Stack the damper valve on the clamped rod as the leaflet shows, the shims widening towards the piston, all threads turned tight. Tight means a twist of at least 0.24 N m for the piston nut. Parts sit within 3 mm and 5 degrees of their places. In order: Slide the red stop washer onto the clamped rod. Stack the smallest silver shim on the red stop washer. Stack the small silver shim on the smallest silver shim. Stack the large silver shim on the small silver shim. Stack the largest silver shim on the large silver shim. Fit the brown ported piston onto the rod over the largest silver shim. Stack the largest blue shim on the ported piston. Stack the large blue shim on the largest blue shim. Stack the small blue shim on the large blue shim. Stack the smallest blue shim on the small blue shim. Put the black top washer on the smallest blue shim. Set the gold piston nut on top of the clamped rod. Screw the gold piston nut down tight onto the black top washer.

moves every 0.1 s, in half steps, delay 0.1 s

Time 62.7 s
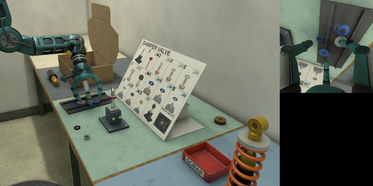C525 R449616484520598495474510596085t500449653i543525653m456525652e382548464

R510502499
R511500498
R513500496
hold
hold
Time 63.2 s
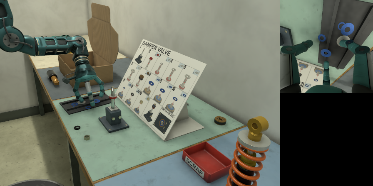C525 R452617483520598495474510596085t500449653i543525653m456525652e384548465

R500500500
hold
Rt500503500i498499500m503499500
R499494501t500508500i493496500m507496500
R496488501t500512500i490494500m510494500
R494474500501498501500t500512500i490494500m510494500
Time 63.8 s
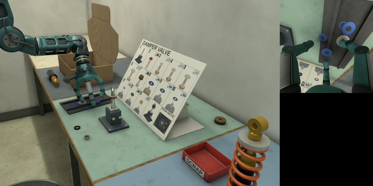C525 R452616483520598495474511596076t500454653i540523653m460523652e384548465

R493462501503494503500t500512500i489494500m510494500
R483464505502486509500t500512500i489494500m510494500
R470478506501478516500t500513500i489494500m510494500
R464492508502472520500t500508500i490494500m510494500
R463502510502472520500t500506500i495497500m504498500
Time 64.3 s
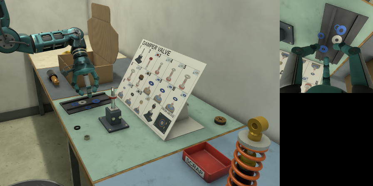C525 R447609484513599498462507592040t500473653i525514653m474515652e381548463

R467514508502474517500t500503500i496498500m504498500
R471524507501478516500t500504499i495497498m504498499
R480528505501486510500t500512495i484491492m515491493
R491524502t500502499i498499499m502499499
R499514501t500497501i503502502m498501502
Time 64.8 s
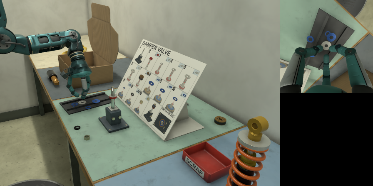C525 R440614486500600500445500584015t500483650i512507649m485508649e378549461

hold
Rm497502502
hold
R501502499
R501512499
R500522500
